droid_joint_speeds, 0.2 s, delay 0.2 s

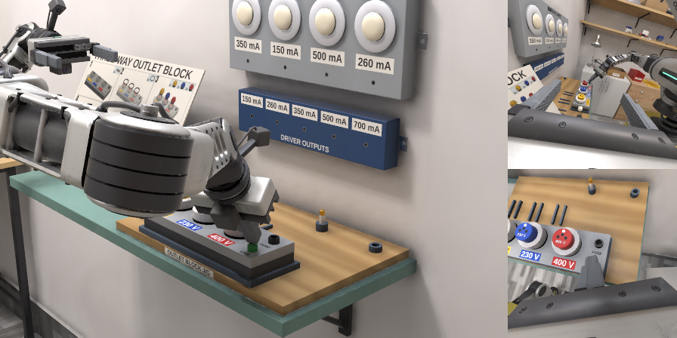R joints 88 88 -104 133 -118 45 29, 397 -277 89, 53 25 -81, 44 -90 1, 0. L joints 21 41 11 109 -53 85 -46, 384 207 293, 8 -99 -7, -100 -8 1, 110. Torso joints 371. Camera -225 -1053 506, 60 74 -30, 78 -63 0

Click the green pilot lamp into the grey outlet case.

[0.07, 0.06, 0.08, 0.05, 0.14, 0.09, -0.09, 1.00, -0.01, 0.00, 0.02, 0.02, 0.01, 0.00, 0.01, 0.00, -0.001]
